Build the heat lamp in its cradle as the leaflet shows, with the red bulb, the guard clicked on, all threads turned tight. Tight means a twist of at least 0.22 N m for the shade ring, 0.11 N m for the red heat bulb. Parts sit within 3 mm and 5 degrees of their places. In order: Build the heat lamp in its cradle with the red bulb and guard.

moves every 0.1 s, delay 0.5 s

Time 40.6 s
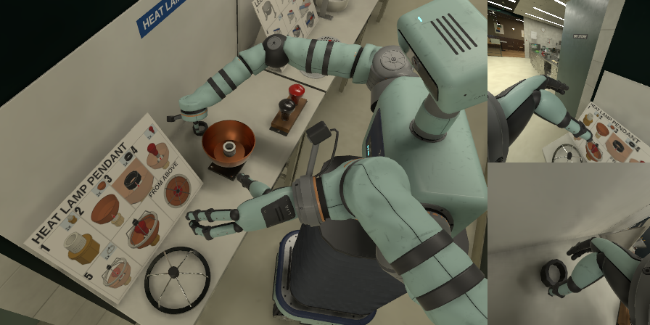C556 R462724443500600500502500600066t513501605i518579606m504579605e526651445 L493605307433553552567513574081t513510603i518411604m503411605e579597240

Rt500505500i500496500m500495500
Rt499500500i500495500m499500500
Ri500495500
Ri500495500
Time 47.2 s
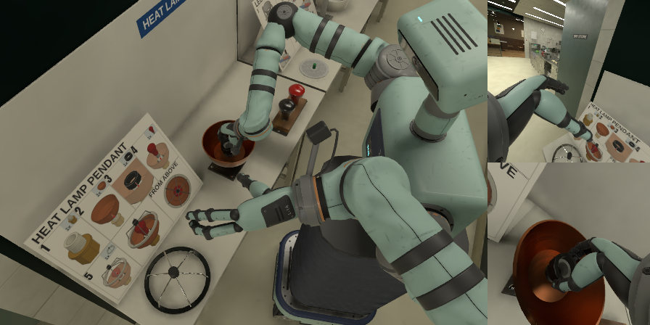C556 R491710409500600500430500572047t513510605i518570605m503570605e530629452 L493605307433553552567513573081t513510603i518411604m503411605e578597240

R500501501500542500500
R500501500500551500500
R500501500500553499500
R500501501500554499500
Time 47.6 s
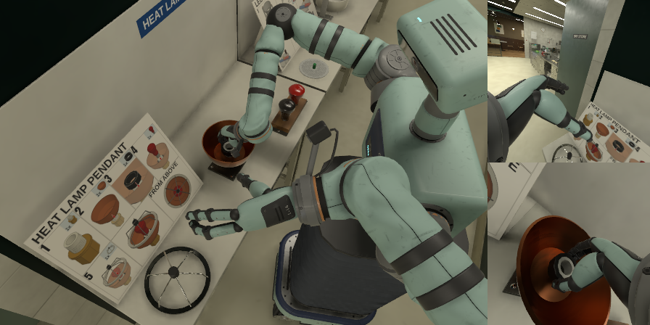C556 R491713408500600500431500572047t513510605i518570605m503570605e529629450 L493605307433553552567513574081t513510603i518411604m503411605e579597240

R501500501500553500500
R501500501500553500500e497523493
R501501501500553500500
R501501501500553500500
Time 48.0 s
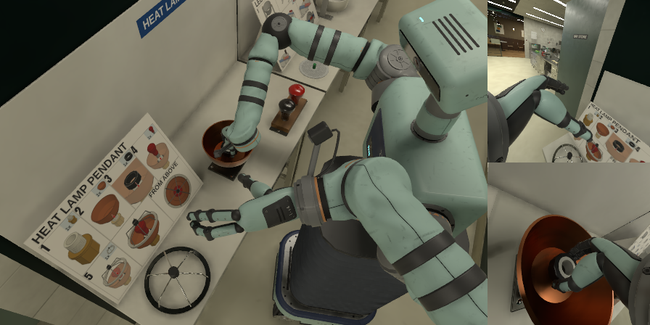C556 R491713408500600500485500599047t512510605i518570605m503570605e524634440 L493605306433553552567513574081t513510603i518411604m503411605e578597240

R500500500500553500500
R500500501500553500500
R501501501500553500500e511530520
R501501501500553500500
